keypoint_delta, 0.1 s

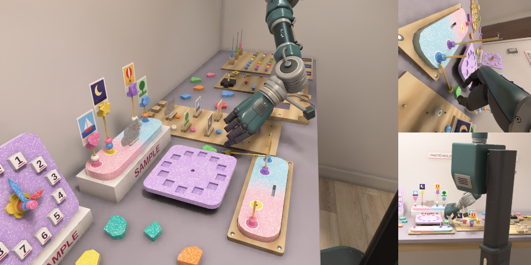R 87 383 599, -57 77 26, -42 0 -91, 11, tips 15 28 124, 16 65 126, 6 44 74, -10 40 66, -21 39 60. Base. Camera 1255, 0 52 86, 100 -1 0

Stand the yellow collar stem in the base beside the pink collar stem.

R500502500501499506498499497t500500500i500500500m500500500l500500500 B500500500
